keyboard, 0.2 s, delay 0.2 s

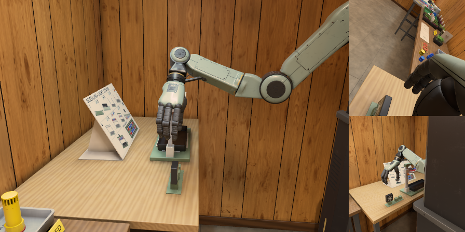R 9 289 858, 0 100 -1, -24 -1 -97, 79, tips 19 7 149, 27 105 150, 5 105 150, -16 106 145. Base. Camera 489, 0 27 96, 100 -1 0

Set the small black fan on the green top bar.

> d1 f28 s8 q2 j1 x1
